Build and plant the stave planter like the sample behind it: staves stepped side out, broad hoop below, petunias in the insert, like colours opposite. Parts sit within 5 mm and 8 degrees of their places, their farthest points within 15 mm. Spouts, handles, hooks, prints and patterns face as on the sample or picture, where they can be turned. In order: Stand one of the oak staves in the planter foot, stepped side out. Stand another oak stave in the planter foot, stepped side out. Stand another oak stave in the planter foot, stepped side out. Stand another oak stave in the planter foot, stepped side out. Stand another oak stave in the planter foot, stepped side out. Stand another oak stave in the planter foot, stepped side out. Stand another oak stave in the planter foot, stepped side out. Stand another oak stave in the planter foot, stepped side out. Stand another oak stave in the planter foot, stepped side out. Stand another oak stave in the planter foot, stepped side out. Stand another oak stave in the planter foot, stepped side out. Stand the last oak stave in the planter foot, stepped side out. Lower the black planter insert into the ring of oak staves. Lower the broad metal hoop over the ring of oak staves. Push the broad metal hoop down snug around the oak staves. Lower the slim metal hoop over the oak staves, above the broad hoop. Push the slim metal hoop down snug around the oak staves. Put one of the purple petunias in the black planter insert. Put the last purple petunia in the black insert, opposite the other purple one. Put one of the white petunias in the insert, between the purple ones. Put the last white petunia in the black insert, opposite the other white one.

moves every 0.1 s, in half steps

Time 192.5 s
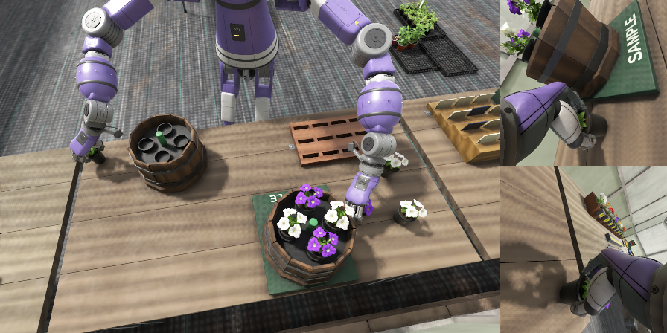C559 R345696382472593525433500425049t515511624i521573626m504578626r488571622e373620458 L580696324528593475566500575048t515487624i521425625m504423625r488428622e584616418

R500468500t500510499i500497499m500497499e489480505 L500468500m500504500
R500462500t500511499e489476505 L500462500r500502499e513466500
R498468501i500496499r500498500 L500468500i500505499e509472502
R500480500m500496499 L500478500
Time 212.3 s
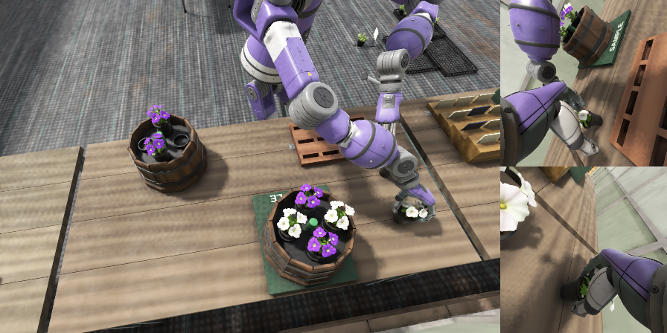C559 R619696321493593463598500481051t515513624i521579626m504578625r488579622e535619362 L609674385535593486536500593076t515499624i522408625m504408625r487407622e642613475

Ri500495500m500501500r500495500
Ri500494500r500495500
Ri500494500r500494500
Rt500502500i500499500m500499500r500497500
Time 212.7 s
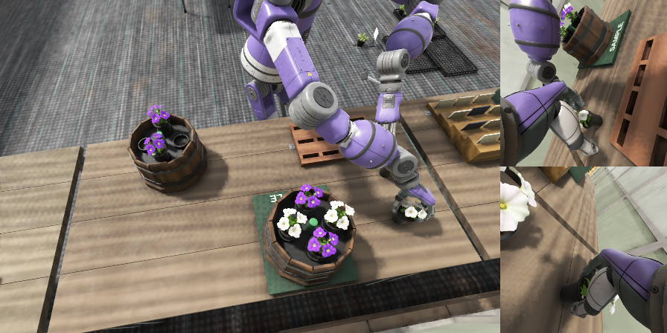C559 R619696321493593463598500481051t515510624i521573626m504580625r488572622e535619362 L609674385535593486536500593076t515499624i522408625m504408625r487407622e642613475

Rt500508500i500499500m500498500
Rt500510499i500498499
Ri500495499m500497499r500498499
R502498499i500493499m500497500
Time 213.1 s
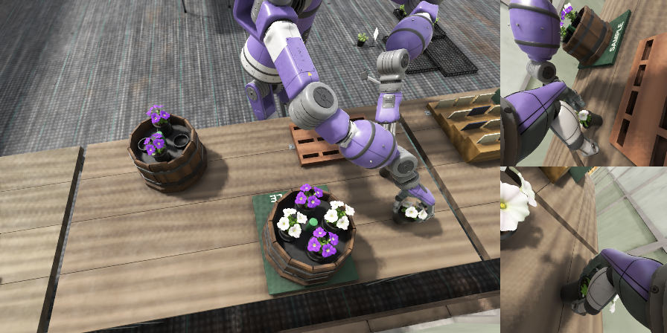C559 R619696321493593463598500480046t516514624i521574625m504577625r487572622e535619362 L609674385535593486536500593076t515499624i522408625m504408625r487407622e642613475

R502484499
R501468502t500508500m500498500e493476490
R500462500i500495499
R500466500r500499500
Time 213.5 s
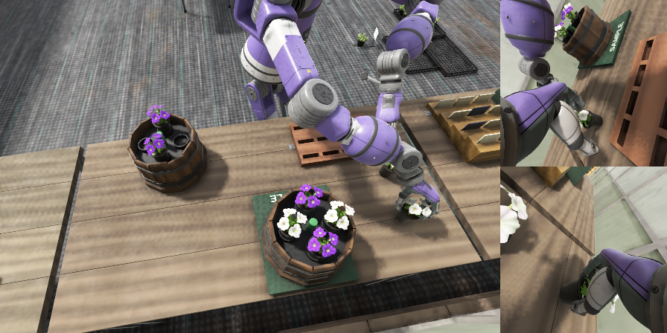C559 R620690321493593463598500480046t516514625i521573626m504577625r487572621e534615361 L609674385535593486536500593076t515499624i522408625m504408625r487407622e642613475

R500478500
hold
hold
hold
R491500490 L500496479500502500500t500501500i499498500m500499500r500499500
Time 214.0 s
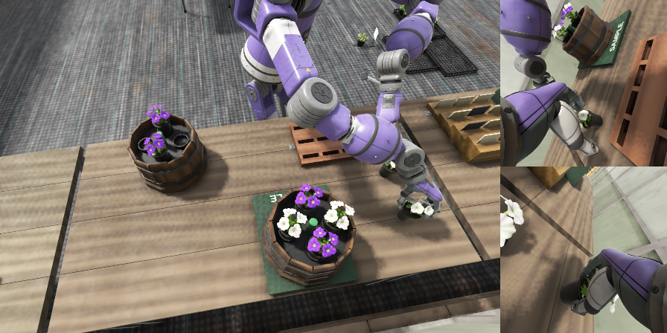C559 R619688321493593463598500480046t516514625i521573626m504577625r487572622e533613360 L609674385535593486536500593076t515499624i522408625m504408625r487407622e642613475

R481500478 L499494454
R471500465500502500500 L496494430i500499500
R464500456 L497496420
R471500465 L500502435
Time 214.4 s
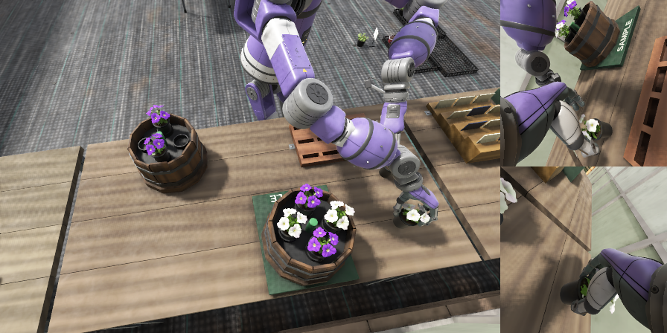C559 R614688314492593463598500480046t516514625i521573626m504577625r487572622e530613359 L608673372535593486537500593078t515499624i521407625m504407625r487406622e637612464

R482500480 L503506460
R491500492 L503504482
R499498498 L503502495
L502502499500500500500
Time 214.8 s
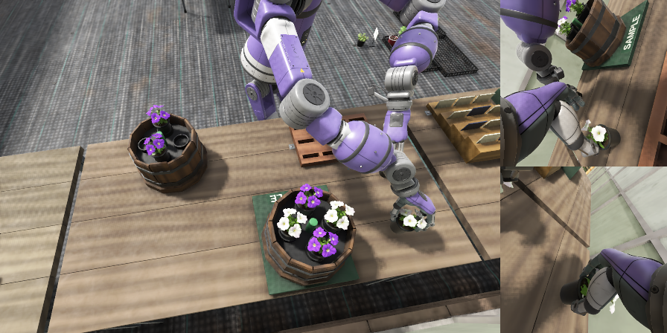C559 R611688311492593463598500480046t516514625i521573626m504577625r487572622e528613358 L609674366535593486537500593078t515499624i521407625m504407625r487406622e634613460

L500500500
R500500500
hold
hold
L505514503
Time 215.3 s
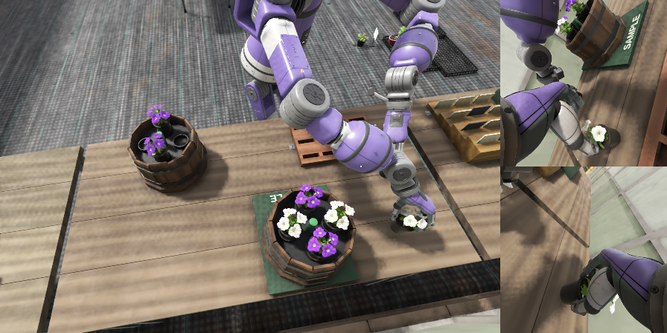C559 R611688311492593463598500480046t516514625i521573626m504577625r487572622e528613358 L609674366535593486537500593078t515499624i521407625m504407625r487406622e634613460

L511530503
L516544499e496518501
L519550494e491518496
L519554492
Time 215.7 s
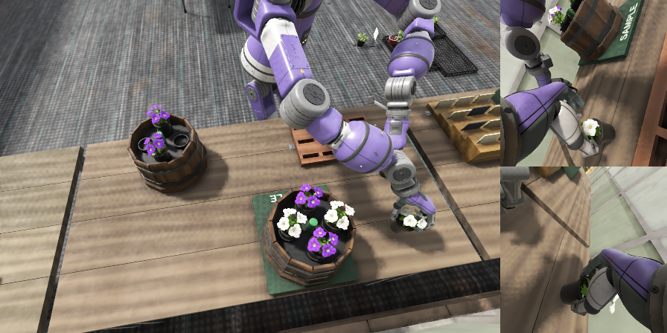C559 R611688311492593463598500480046t516514625i521573626m504577625r487572622e528613358 L613684365535593486537500593078t515499624i521407625m504407625r487406622e632616460

L518550491
L517550493
L517544495t500497500i500503500m500503500r500503500
L513534496t500495500i500505500m500505500r500505500
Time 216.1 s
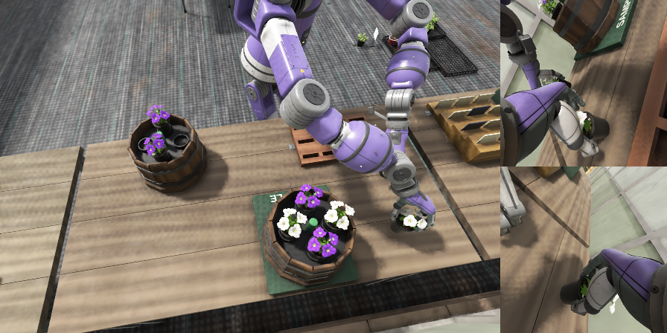C559 R611688311492593463598500480046t516514625i521573626m504577625r487572622e528613359 L616694364535593486537500593075t515498624i521408625m504408625r487408622e629622459

L509524495t500495500i500505500r500505500
Lt500495500i500505500m500505500r500505500
Rt499508499i499495499r501498500 L500502500t500495500i500505500m500505500r500505500
Lt500495500i500505500m500505500r500505500
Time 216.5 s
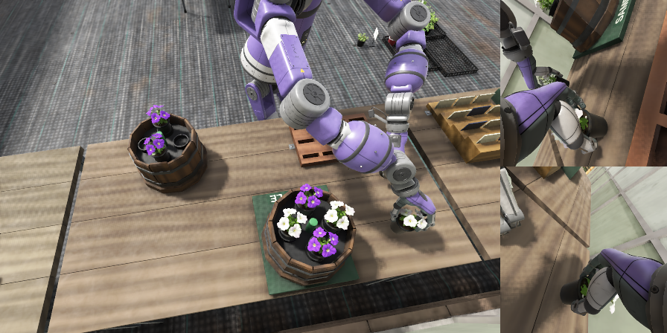C559 R611688311492593463598500480046t516514625i521573625m504577625r488572622e528613358 L617696363535593486537500593062t515492624i521415625m504415625r487414622e628623459

Lt500495500i500505500m500505500r500505500
Lt500495500i500505500m500505500r500505500
Lt500496500i500505500m500505500r500505500
Lt500496500i500505500m500505500r500505500
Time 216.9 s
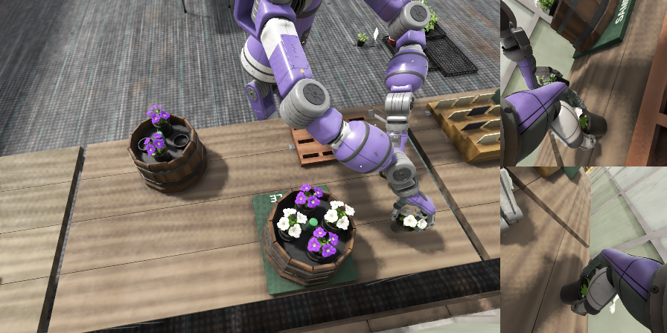C559 R611688311492593463598500480046t515514624i521573625m504577625r488572622e528613358 L617696364535593486537500593051t515487624i521421625m504420625r488421622e628623459

Lt500496500i500505500m500505500r500505500
Lt500501500i500505500m501500500r500505500
Lt500498500i500501500m500501500r500505500
Lt500493499i500502499m500502499
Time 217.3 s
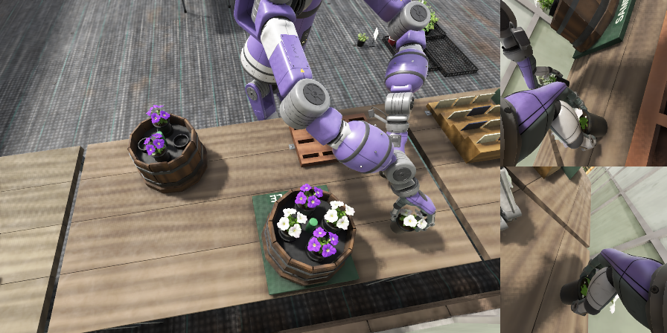C559 R611688311492593463598500480046t515514624i521573625m504577625r488572622e528613358 L617696364535593486537500593050t515488624i521424625m504422626r488427622e628623459

Lt500490499
Li500503499m500503499r500501500
L500500500i500504500
Lr500502500
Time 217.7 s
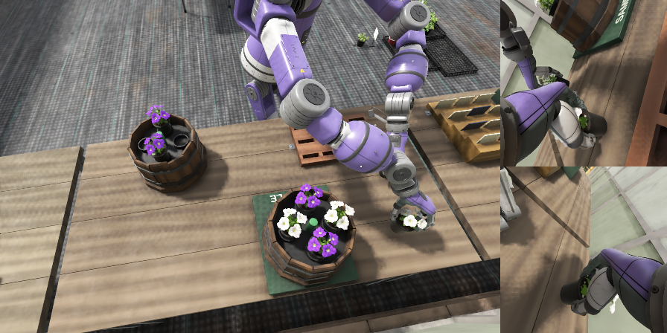C559 R611688311492593463598500480046t515514624i521573625m504577625r488572622e528613358 L617696364535593486537500593048t516486624i521424625m504422625r487427622e628623459

L500498500
L500484500
L500468500
L500462500
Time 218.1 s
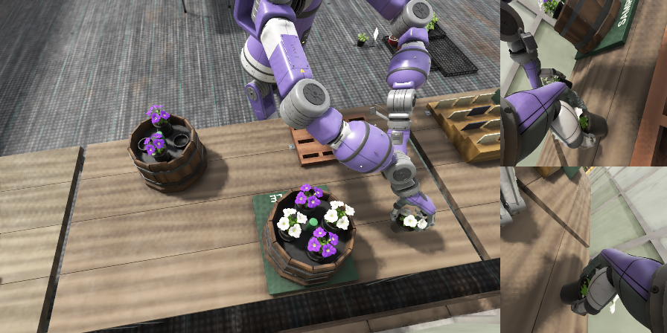C559 R611688311492593463598500480046t515514624i521573625m504577625r488572622e528613358 L617692364535593486537500593048t516486624i521424625m504422625r487428622e629622459

L500466500
L500478500
hold
hold
hold
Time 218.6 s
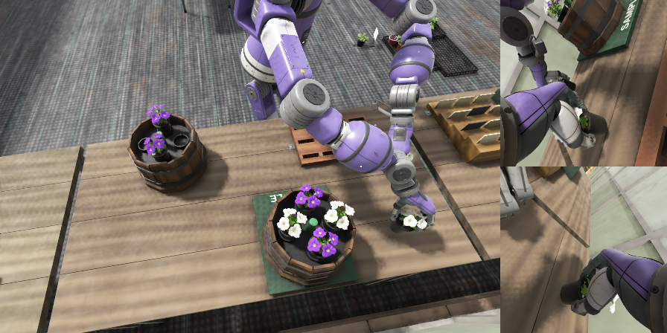C559 R611688311492593463598500480046t515514624i521573625m504577625r488572622e528613358 L617688364535593486537500593048t516486624i521424625m504422625r487428622e631619460

R508490521 L516494512e514488511
R517480545 L534488525e528482525
R526466569 L558482541e540478545
R531460585 L572478554e543476556
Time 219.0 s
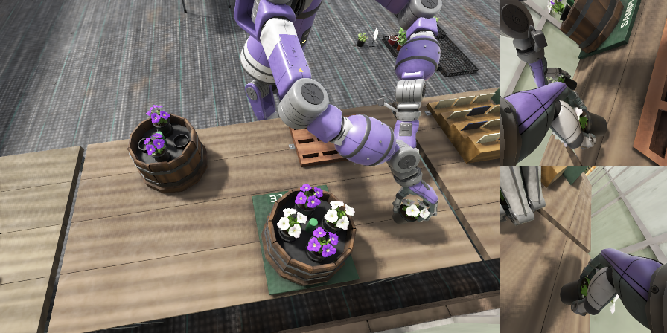C559 R615685320493593463598500480046t515514624i521573625m504577625r488572622e527612358 L624686369535593486537500593048t516486624i521424625m504422625r487428622e636616465

R535456590 L579474556e543470562
R536458594 L577476559e539470562
R535460592 L577478557e534470561
R536456594500498500500e531484506 L579474558e530468560
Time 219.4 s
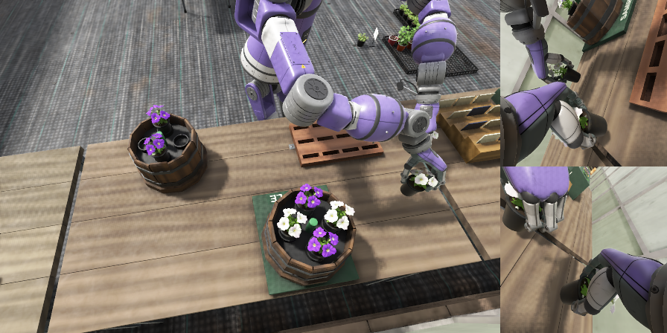C559 R623675340493593463598500480046t515514624i521573625m504577625r488572622e530609358 L641680381535593486537500593048t516486624i521424625m504422625r487428622e645610479

R534458594e538484508 L579476558e525470557
R536456594e543484511 L581474558t498493500i499504500r500502499e521472556
R536458594e548488515 L579476558e516478556
R535456592e554486520 L579474556e512484555
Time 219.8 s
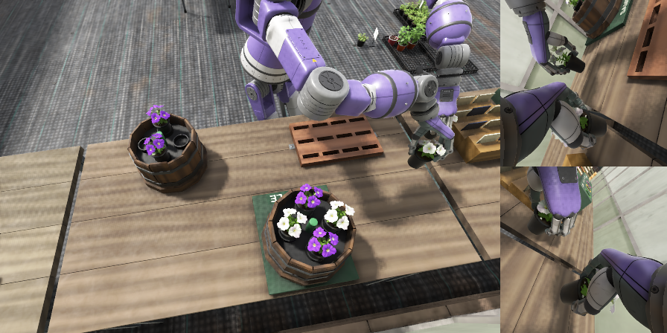C559 R630666361493593463598500480046t515514624i521573625m504577625r488572622e539606360 L659675394535593486537500593048t515486625i521424626m504422625r487428621e649604491

R535458592e557486523 L579474556e508490550
R535458592e558486527 L577478557e506496548
R536458594e561484532 L577478557e504500543
R535458592e563482536 L567478551e502502535
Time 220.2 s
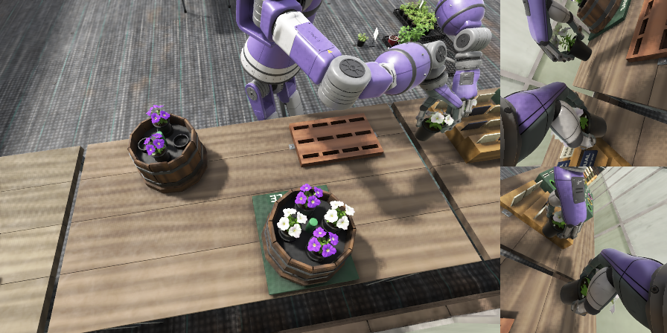C559 R638656381493593463598500480046t515514624i521573625m504577625r488572622e552603366 L676670406535593486537500593048t515486625i521424626m504422625r487428621e651603502

R536456594e564480542 L553482539e501502525
R535458590e561480547 L531490522e500502513
R535458590e561480551 L515494510e499500504
R530462583e554482551 Le500498500
